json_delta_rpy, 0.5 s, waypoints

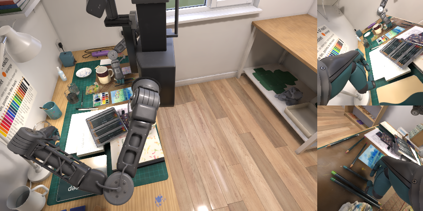R 296 -332 775, 4 -13 -99, -33 93 -14, 6, tips 17 32 107, 18 62 108, 6 44 74, -10 40 66. L 451 330 986, -2 0 -100, -34 94 1, 5, tips 18 -32 106, 18 -62 108, 6 -43 74, -10 -40 66. Base. Camera -42 733 1678, 4 -67 -75, -100 -1 -5

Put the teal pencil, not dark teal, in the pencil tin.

{"right": {"position": {"x": -0.2, "y": 1.4, "z": -26.1}, "rotation": {"roll": 0.0, "pitch": 0.0, "yaw": 0.6}, "index": {"index_x": -0.1, "index_y": 0.2, "index_z": 0.1}, "middle": {"middle_x": 0.0, "middle_y": -0.2, "middle_z": -0.1}, "ring": {"ring_x": 0.0, "ring_y": 0.0, "ring_z": 0.1}}, "left": {"thumb": {"thumb_x": 0.2, "thumb_y": 0.8, "thumb_z": 0.0}, "index": {"index_x": -0.1, "index_y": 0.0, "index_z": 0.0}, "middle": {"middle_x": 0.0, "middle_y": -0.2, "middle_z": -0.4}, "ring": {"ring_x": 0.0, "ring_y": 0.0, "ring_z": 0.1}}, "base": {"forward": -0.2, "left": 0.0, "turn_left": 0.0}}
